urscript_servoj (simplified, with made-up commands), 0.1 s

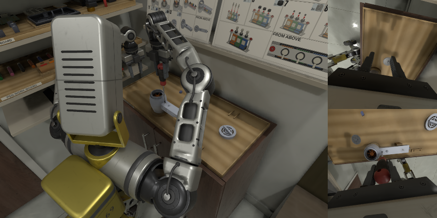R joints 122 -9 -89 48 -62 108 -111, 434 78 264, -1 0 -100, -12 -99 0, 33. L joints 126 43 -121 73 116 -93 96, 513 313 160, 0 0 -100, 96 -30 0, 45. Torso joints 267. Base. Camera -110 -346 683, 58 47 -67, 56 -82 -9
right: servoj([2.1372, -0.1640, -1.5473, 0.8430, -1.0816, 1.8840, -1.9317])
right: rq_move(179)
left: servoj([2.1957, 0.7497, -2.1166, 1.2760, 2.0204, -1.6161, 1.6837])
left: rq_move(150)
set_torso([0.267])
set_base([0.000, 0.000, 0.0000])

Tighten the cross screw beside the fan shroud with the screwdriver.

right: servoj([2.1166, -0.1617, -1.5164, 0.8543, -1.1175, 1.8935, -2.2068])
right: rq_move(213)
set_base([0.000, 0.000, -0.0001])
